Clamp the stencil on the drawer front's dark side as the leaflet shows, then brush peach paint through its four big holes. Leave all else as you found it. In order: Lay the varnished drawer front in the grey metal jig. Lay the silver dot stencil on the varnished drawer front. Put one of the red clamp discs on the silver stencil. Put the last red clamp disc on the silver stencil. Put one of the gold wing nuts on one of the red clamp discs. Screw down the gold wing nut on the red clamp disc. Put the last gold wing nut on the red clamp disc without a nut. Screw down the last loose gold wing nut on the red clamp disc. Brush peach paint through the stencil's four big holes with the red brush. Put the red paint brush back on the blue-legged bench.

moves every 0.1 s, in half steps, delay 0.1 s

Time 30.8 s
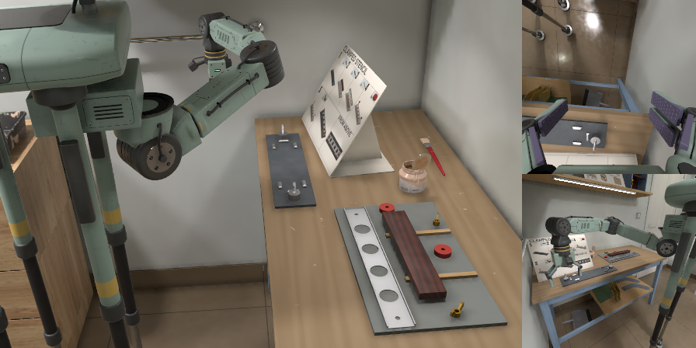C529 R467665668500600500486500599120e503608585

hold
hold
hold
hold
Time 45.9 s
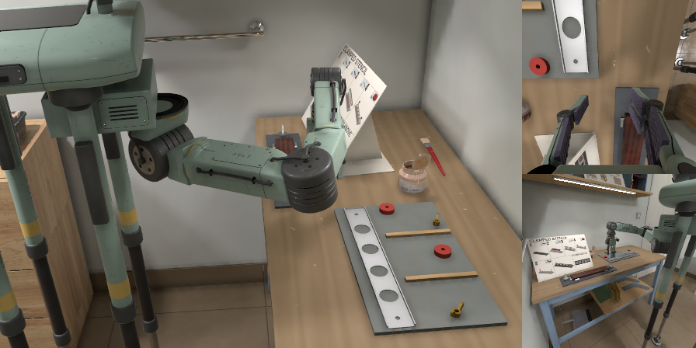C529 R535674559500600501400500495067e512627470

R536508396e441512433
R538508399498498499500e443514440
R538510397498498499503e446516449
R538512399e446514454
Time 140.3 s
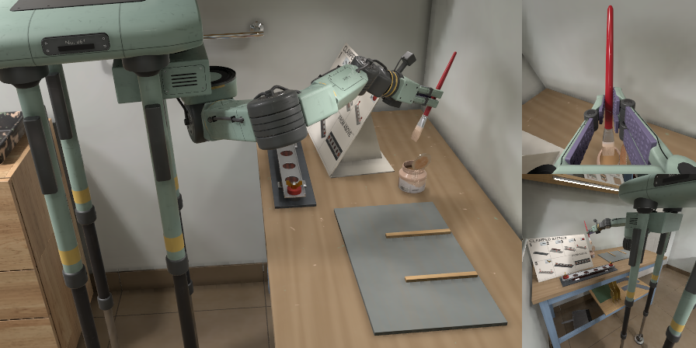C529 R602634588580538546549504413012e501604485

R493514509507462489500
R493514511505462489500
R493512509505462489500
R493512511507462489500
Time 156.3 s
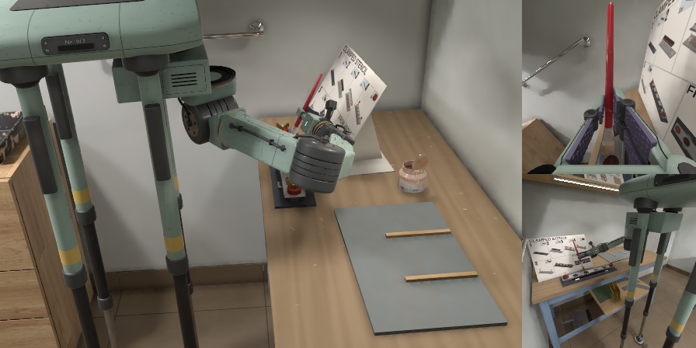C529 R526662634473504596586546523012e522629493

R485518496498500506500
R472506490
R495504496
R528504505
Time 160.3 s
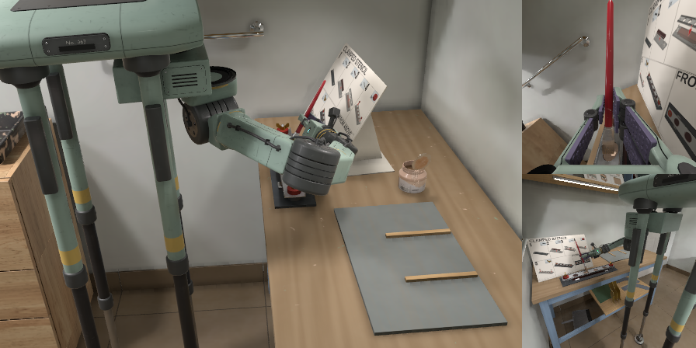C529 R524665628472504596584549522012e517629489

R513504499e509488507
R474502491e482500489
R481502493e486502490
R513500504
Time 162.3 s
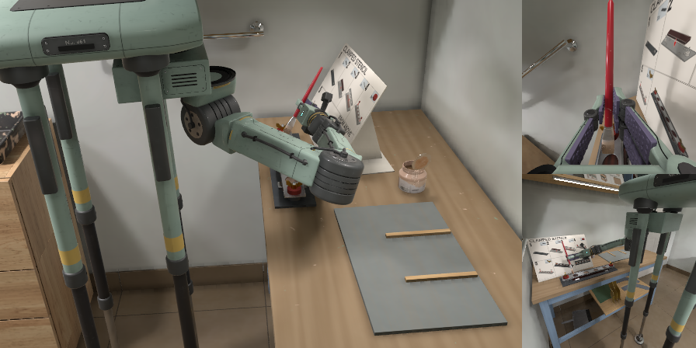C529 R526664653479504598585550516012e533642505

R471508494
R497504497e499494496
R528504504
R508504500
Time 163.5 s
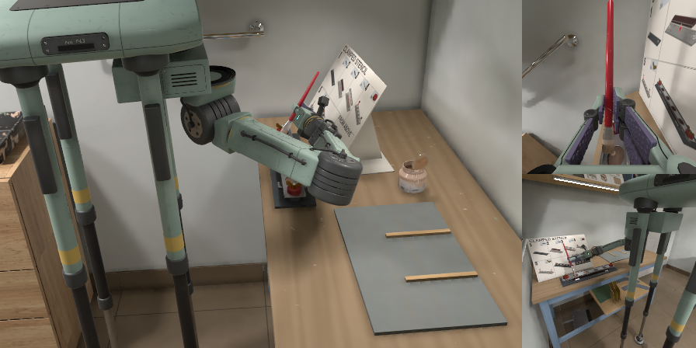C529 R525666652478505597584552516012e533642505

R467502491
R487502494e495498495
R530504504
R512502501
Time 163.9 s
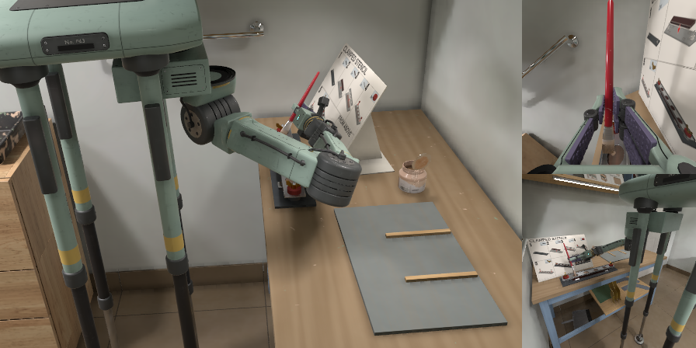C529 R525666651478504598583553516012e533641504

R465500490
R487502494
R534504503
R513504499
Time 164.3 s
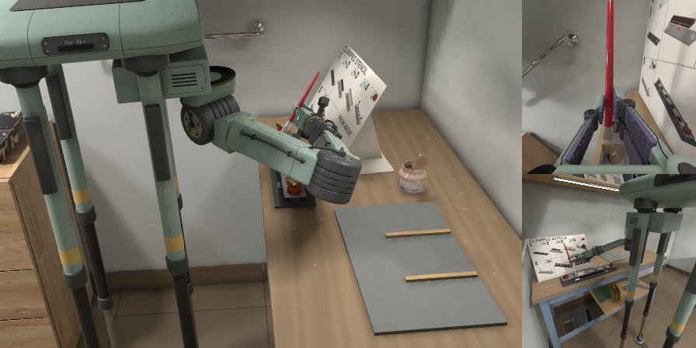C529 R525666651478505597584552516012e533641504

R465502490
R485502496
R534502505
R512502501e506486502
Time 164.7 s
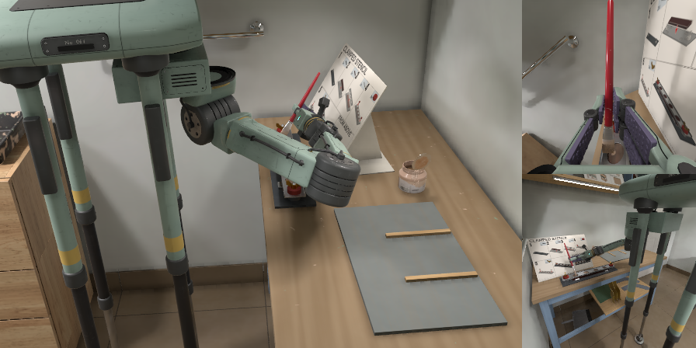C529 R525666650478504598584552516012e532641504

R463502490e487506488
R485502494e493502494
R532502505
R510502501
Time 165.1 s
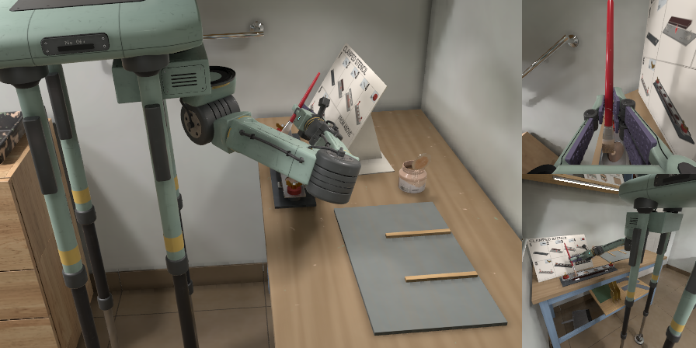C529 R526666650478505597584552516012e532640503

R461502489
R483502493
R532502505
R512502501
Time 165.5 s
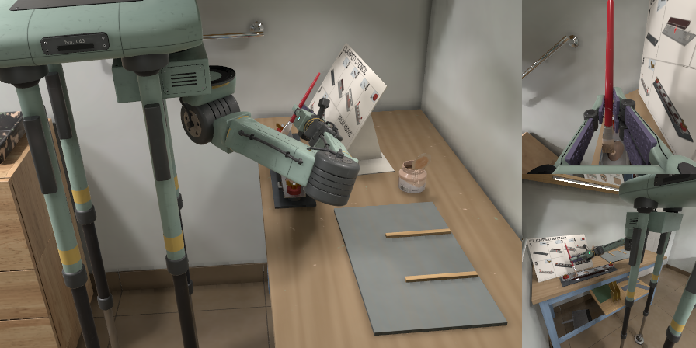C529 R526666649478504598584553516012e531640503

R463502490
R483502493
R532502505e510492509
R512502501e505490504
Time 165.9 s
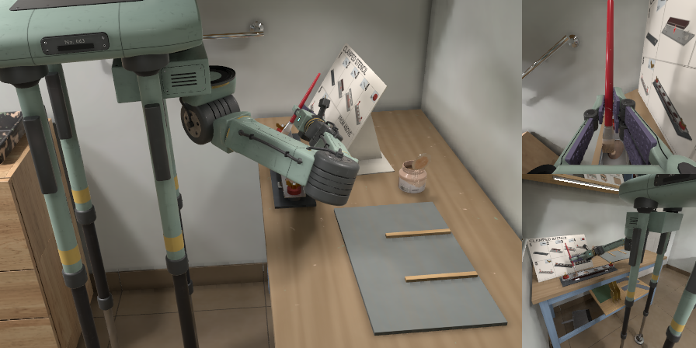C529 R526666649478505598584552516012e531640502

R463500490
R483502493
R530502504
R514502502
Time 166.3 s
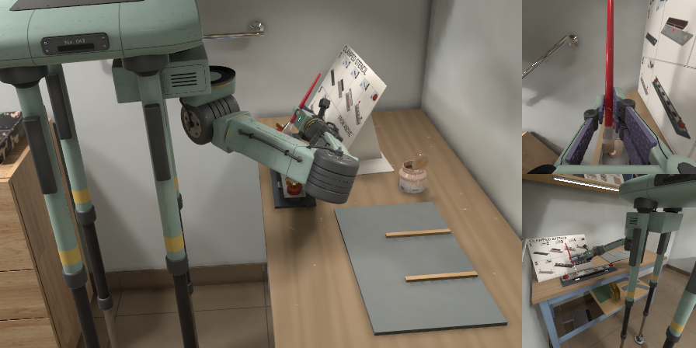C529 R526666648478505598584552516012e531639502

R467500491
R483502493
R526502503
R513502499
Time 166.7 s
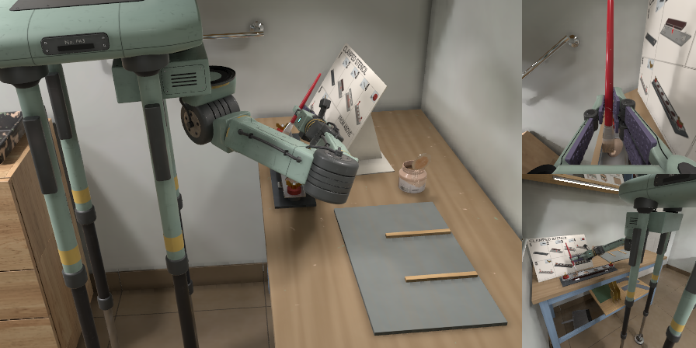C529 R526666648478505597584552516012e530639501

R473500493
R481502495
R518500503
R526486505
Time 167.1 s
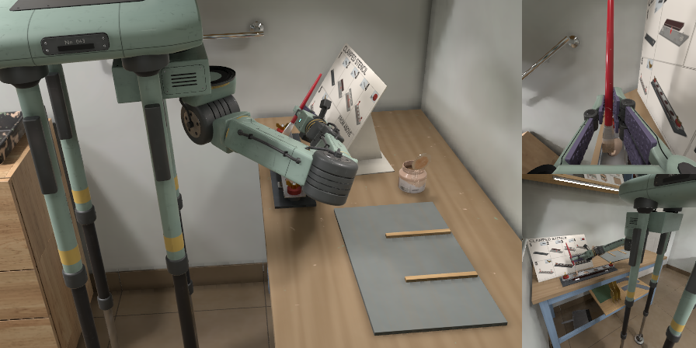C529 R525666647478505597584552516012e530639501

R505472495
R495474459500496500500e478448473
R499484421500490500500
R503494399502486501500
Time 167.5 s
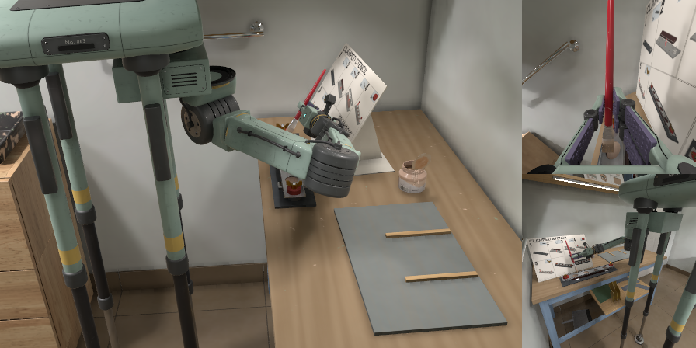C529 R527662642476505597584552518012e525629496

R501502399502486501500
R501510399500486500500e445450466
R501514405500486500500e455454475
R502510440
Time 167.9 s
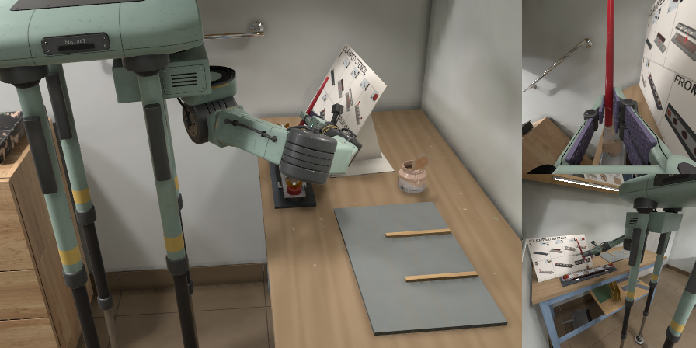C529 R528663620468505595582552525012e513618488

R500504479
R499502498
hold
R500502500
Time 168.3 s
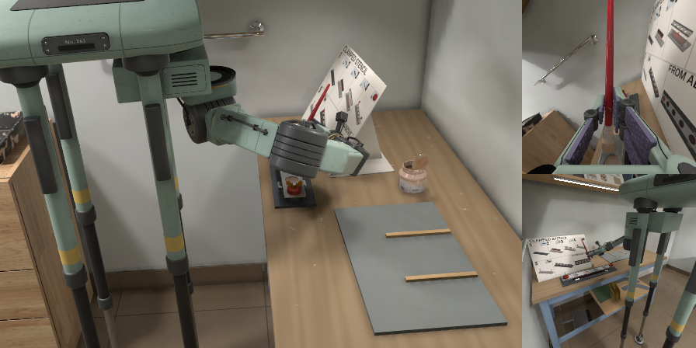C529 R528663615465505594581552528012e512617488

R500512500498498499500
R496522499
R479516492
R468506487
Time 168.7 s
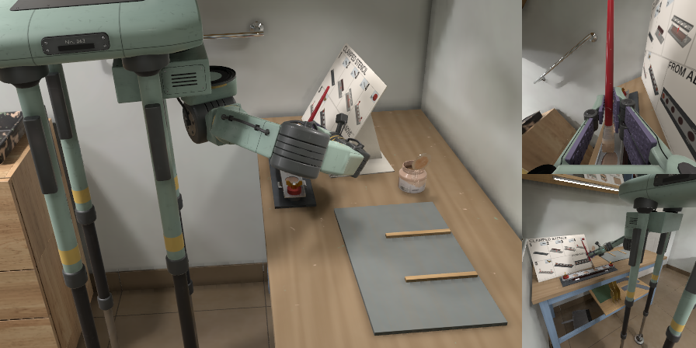C529 R527666615464505593581552528012e512619487

R495504496e498492499
R529504506
R511504499498498499500
R473502486
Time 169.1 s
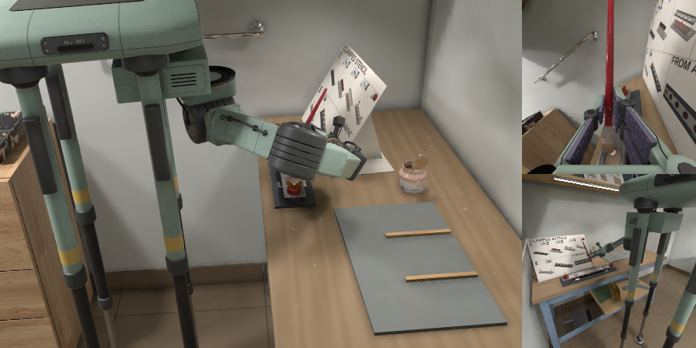C529 R528666615464505593580553528012e513618488

R491502493
R531504507e520500512
R513504499e509496507
R469502485e475490487
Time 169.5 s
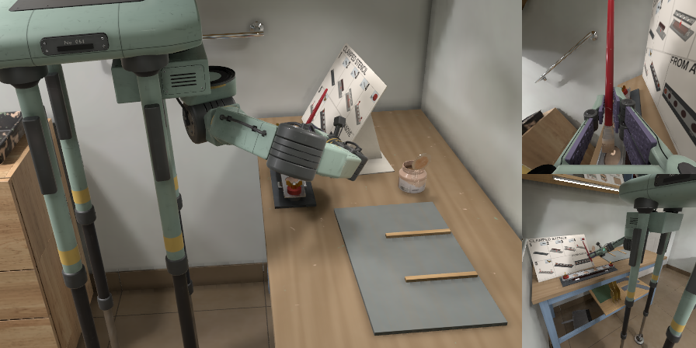C529 R528666614463505593580553528012e513618488

R490502491e488498492
R533504507e522506512
R510504501e507498504
R467502485
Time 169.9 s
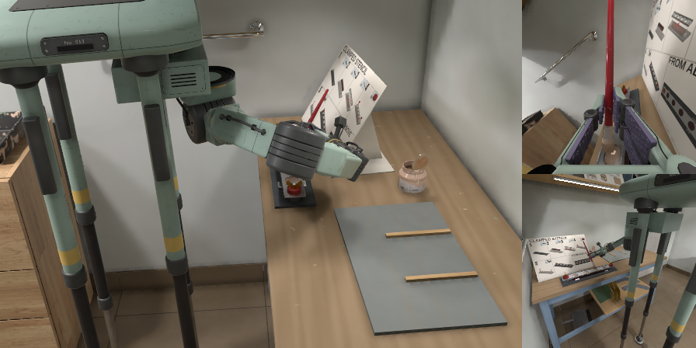C529 R529666614464506593580553528012e513617488

R488502490
R533504507
R512504501
R465502484e469488483
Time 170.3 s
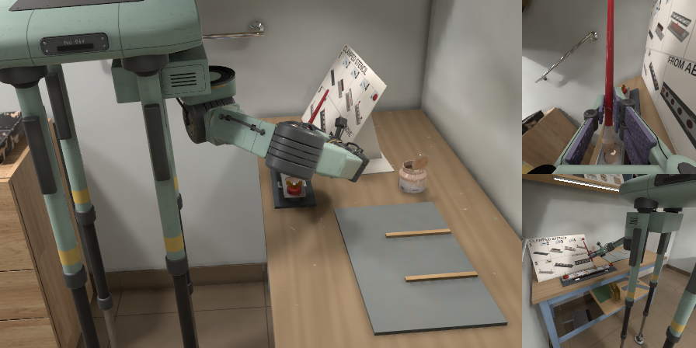C529 R529666613463505593580553528012e512618487

R484502489e487492494
R533504507e525498515
R514504502
R467502485
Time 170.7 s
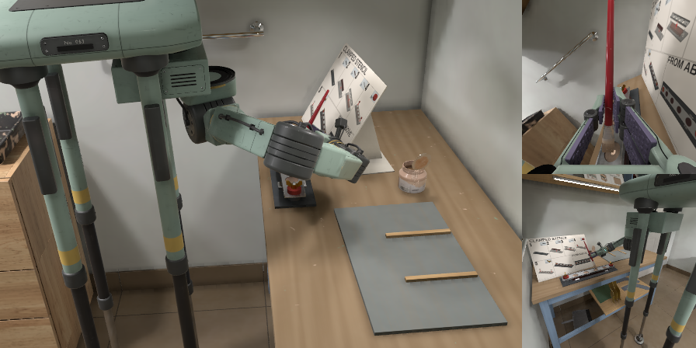C529 R529666612463505593580553528012e512617488

R484502489
R531504507
R514504502e511498507
R469502485
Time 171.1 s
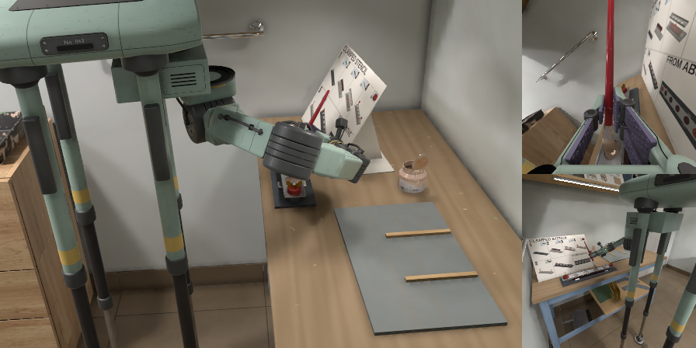C529 R529666611463506593580553528012e511617487

R484502489
R526504505
R513504499
R475502487e478492490
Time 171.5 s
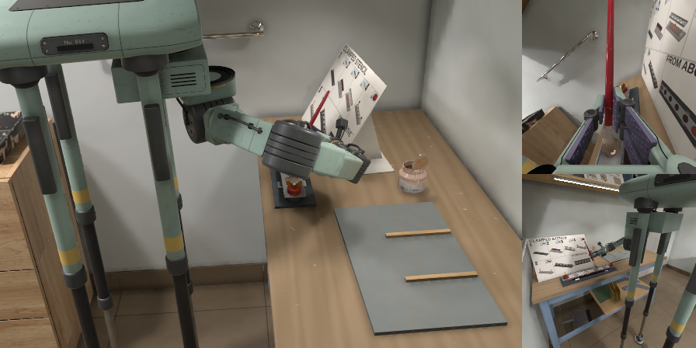C529 R529666611463505593580553528012e511617487

R482502491
R517502505
R525488509
R506474500
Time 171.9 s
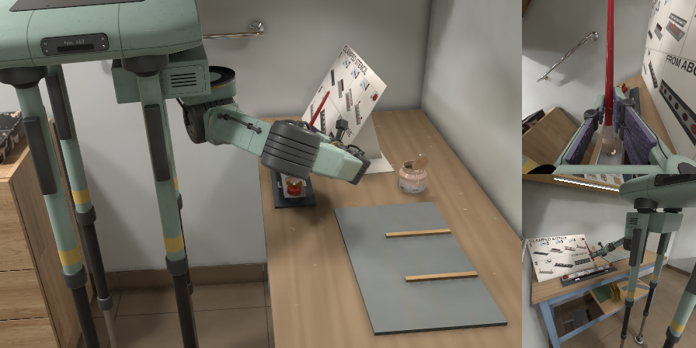C529 R529666610464506593580553528012e510616487

R493472473500498500500
R493486448500492500500e472470490
R497502435502490501500e477478494
R496512441502490501500
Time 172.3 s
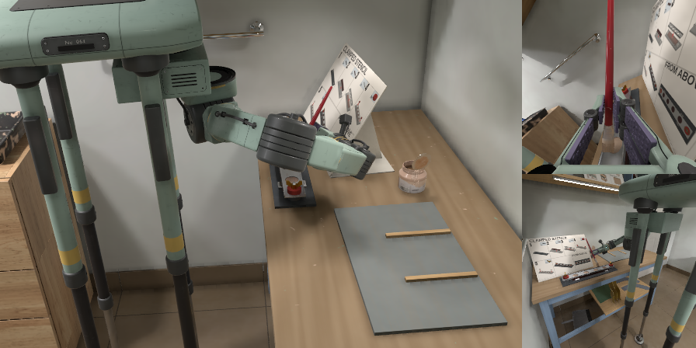C529 R528662603461507592580552530012e505610485

R498512462
R498506485500496500500
hold
hold
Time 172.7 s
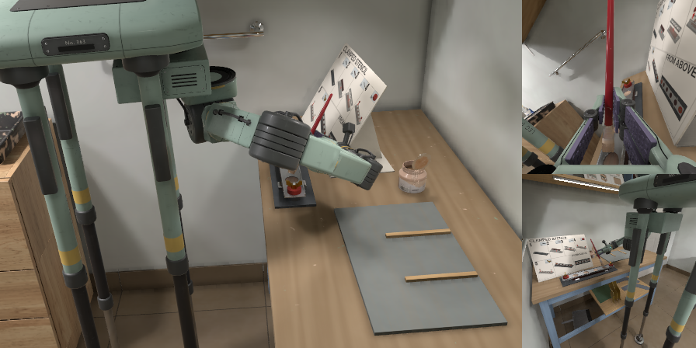C529 R528664596458506590579552533012e504610485

R499510502
R496520501
R479516492
R470504488
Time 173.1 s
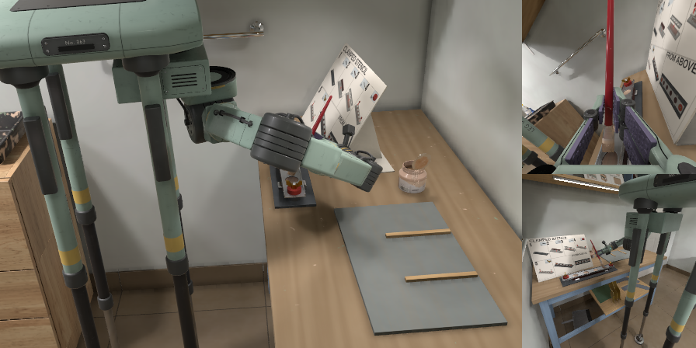C529 R527666596458505590579552534012e503612484

R497504497e498494499
R526504509
R510502501
R477502485
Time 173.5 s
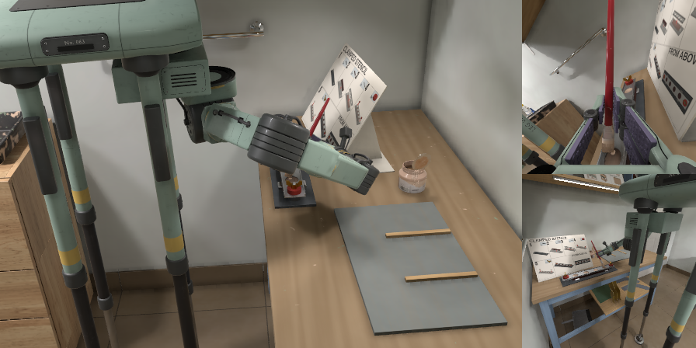C529 R528666596457505590578553534012e504612484

R491502493
R529502508e524504511
R512502501e509500505
R473502486e475488491
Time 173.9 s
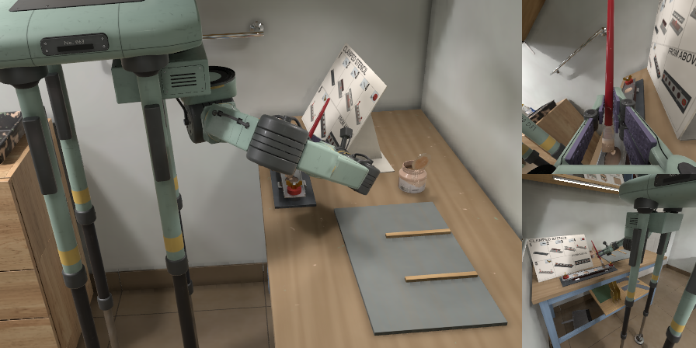C529 R529666596457506590578553534012e504612484

R489502493
R531504508
R510502501
R469502485e468488487
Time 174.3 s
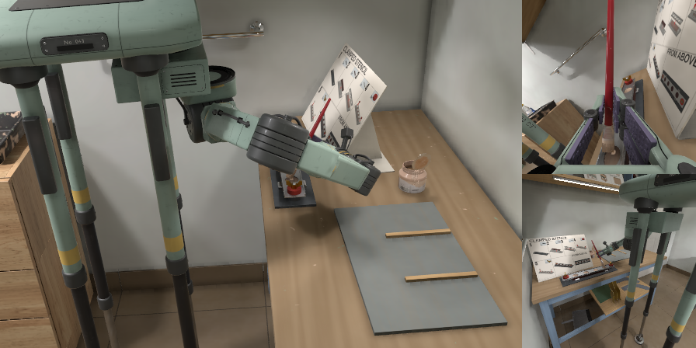C529 R529666595457505590578553534012e504612484

R488502492e490494497
R532502511e528504512
R512502501e509500505
R467502483e470492488
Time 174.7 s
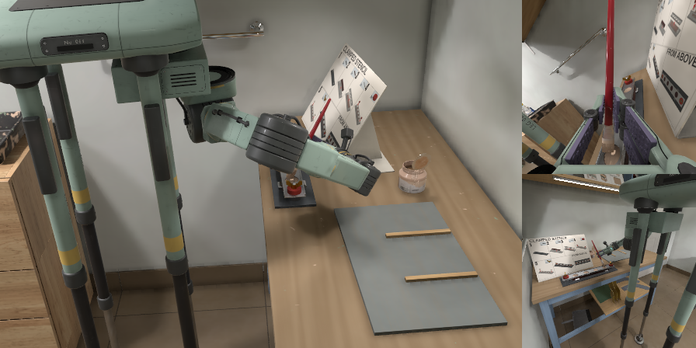C529 R529666595457506590578552534012e504612484

R486502490e487498494
R532504511e526510509
R512502501e506504502
R464502482e464490486
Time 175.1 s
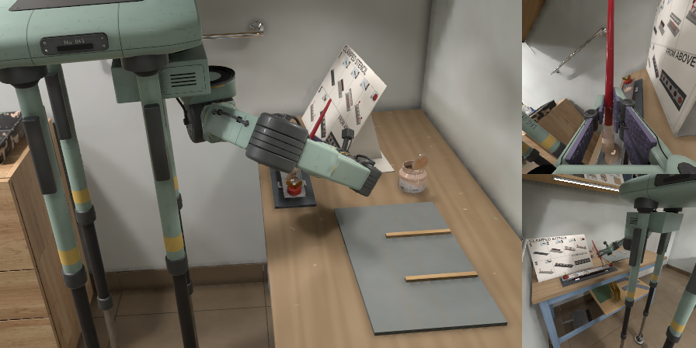C529 R530667595457505590578553534012e504612484

R484502489e483496493
R534502511e526508509
R512502503e511502505
R464502482
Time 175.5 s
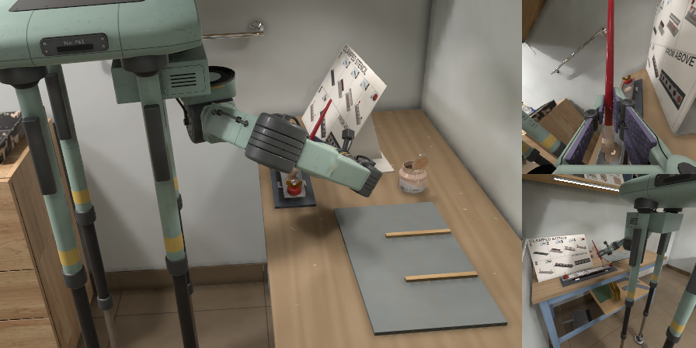C529 R530666594457506590578552533012e504611484

R482502489
R532502511
R513502504e513504506
R465502482
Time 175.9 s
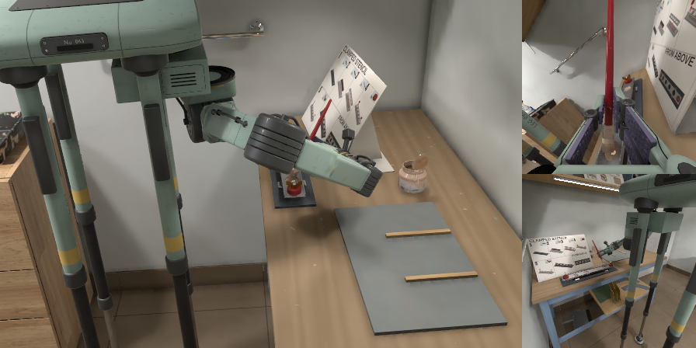C529 R530666593457506590578552534012e504612484

R484502489
R530502510
R512502503e511500505
R467502485e470486490
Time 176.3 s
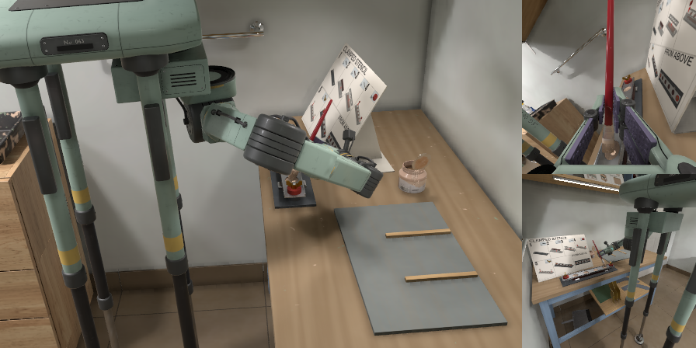C529 R530667593457506590578552534012e504612484

R484502489e483492493
R527502507
R512502501
R471502486
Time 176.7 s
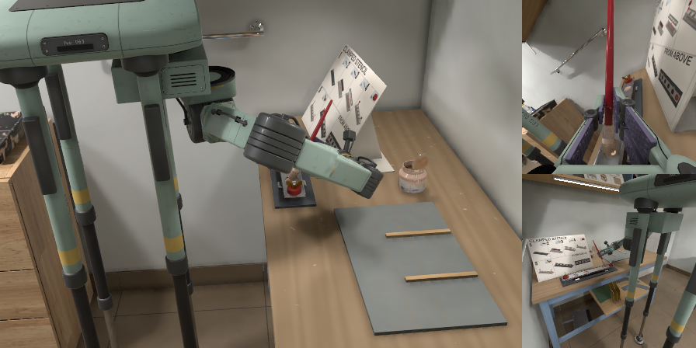C529 R530667592457506590578553534012e503612484

R486502490e485496494
R525502507e521502508
R512502501e511500505
R475502487
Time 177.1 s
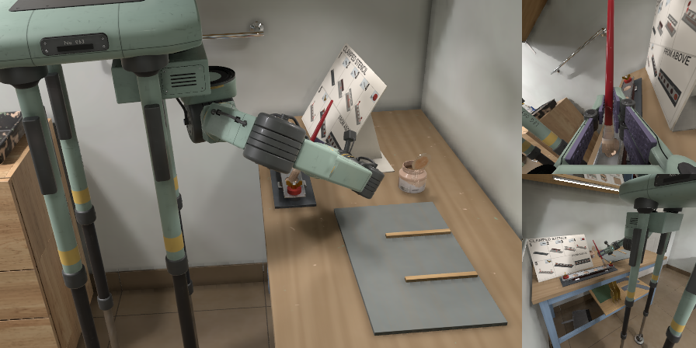C529 R530667592457506590578553534012e503611484

R482502489
R515500504
R522486510
R505468505
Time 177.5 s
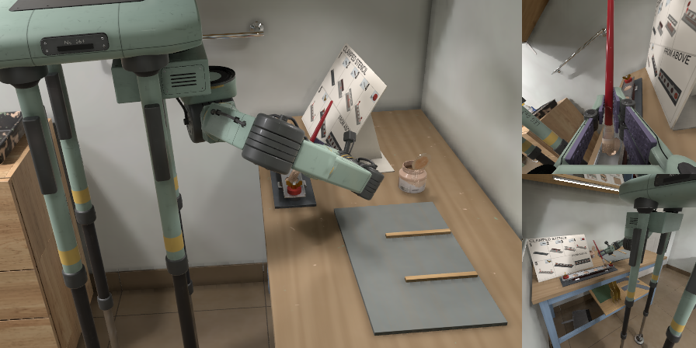C529 R530666591457506590578552534012e503611484

R494448500
R496440499e467480491
R500458500e475496491
hold
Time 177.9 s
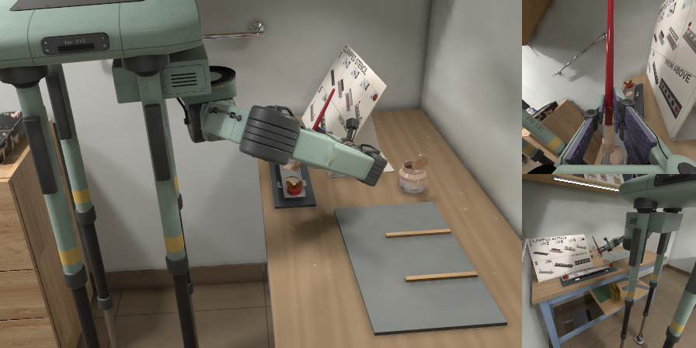C529 R529656591458507590579552533012e497607483

hold
hold
R518506497500508500500
R537512494501516498500
